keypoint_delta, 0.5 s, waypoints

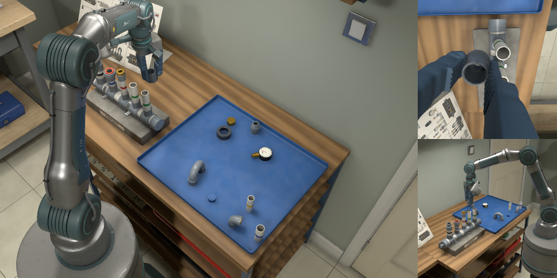R -201 951 1047, 1 100 0, -86 0 -51, 31. Base. Camera 1209, 1 78 63, 100 -1 0

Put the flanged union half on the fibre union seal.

R370458570471499485524499517 B500500500
